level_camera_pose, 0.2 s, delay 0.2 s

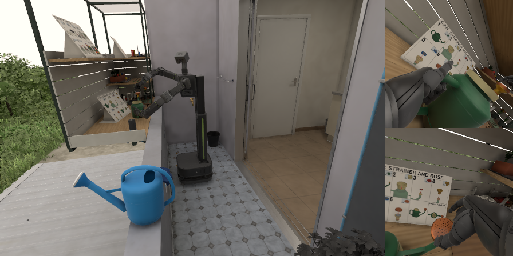R -645 332 2260, -20 88 -43, -92 -2 39, 42, tips 13 3 105, 13 77 106, 6 37 62, -9 34 55, -18 33 50. L -594 495 2000, -10 -1 100, 100 1 10, 0, tips 57 -79 67, 19 -36 49, 4 -35 44, -10 -35 44, -24 -39 53. Base. Camera 594, -2 34 94, 100 5 0
R339583815480588457408498539042t500500500i500500500m500500500r500500500l500500500 L351624750490499600600501510000t500500500i500500500m500500500r500500500l500500500 B500500500

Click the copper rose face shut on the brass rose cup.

R337582816489593465401493511035t500503500i500497500r500500501 L351624750491500600600500509000t497498500i500498498m500497499r500499498l500500498
